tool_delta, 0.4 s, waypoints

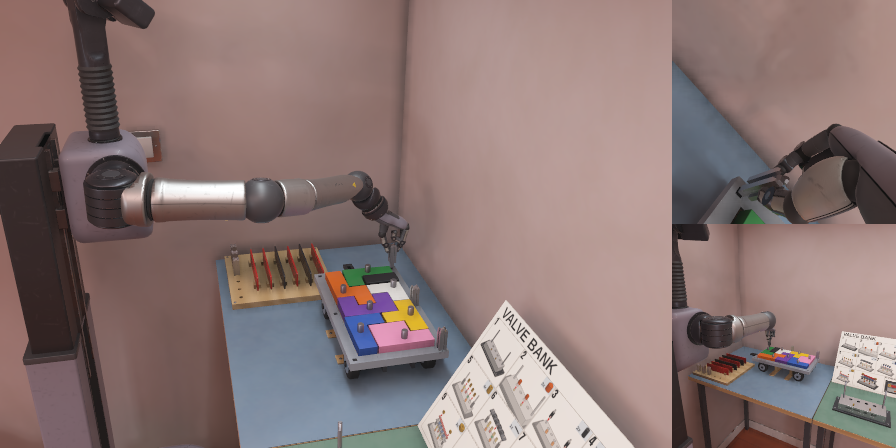R 145 743 1449, -1 100 0, 98 1 21, 4, tips 13 28 104, 14 50 105, 6 38 53, -8 37 47. Base. Camera 873, 0 42 91, 100 -1 0

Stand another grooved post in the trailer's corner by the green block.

R500500506500500500496t501510497i501491497m500499501r500500500 B500500500
